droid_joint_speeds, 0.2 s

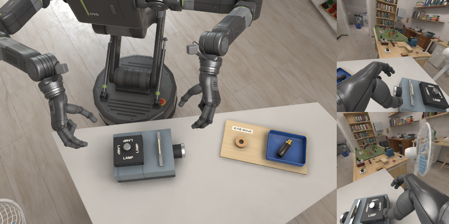R joints 108 13 -81 77 -114 55 -85, 644 119 236, 9 70 -71, 99 -13 0, 66, tips 15 6 124, 24 87 126, 6 87 125, -10 40 66, -21 39 59. L joints -18 92 46 111 -103 55 -96, 534 407 223, 46 -54 -71, -76 -65 0, 70, tips 15 -4 124, 24 -89 126, 6 -89 125, -10 -40 66, -21 -39 60. Torso joints 175. Camera 969 454 1067, -45 -12 -88, -17 98 -4

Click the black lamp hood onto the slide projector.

done
